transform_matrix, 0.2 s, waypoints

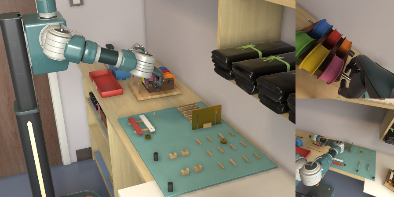R 536 107 58, -8 -4 -100, 99 -11 -8, 9, tips 17 29 106, 18 64 108, 7 44 72, -10 41 61, -22 40 56. Base. Camera -57 -1569 833, 28 86 -43, 94 -33 -4
matrix: 0.106 0.991 -0.083 0.536 0.993 -0.110 -0.043 0.107 -0.052 -0.078 -0.996 0.058; gripper: 0.009; thumb: 0.017 0.029 0.106; index: 0.018 0.064 0.108; middle: 0.007 0.044 0.072; ring: -0.010 0.041 0.061; little: -0.022 0.040 0.056
base: 0.000 0.000 0.000

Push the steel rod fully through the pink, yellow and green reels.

matrix: 0.106 0.991 -0.083 0.535 0.993 -0.110 -0.043 0.104 -0.052 -0.078 -0.996 0.070; gripper: 0.010; thumb: 0.017 0.030 0.106; middle: 0.007 0.044 0.073; ring: -0.010 0.041 0.063; little: -0.022 0.040 0.057
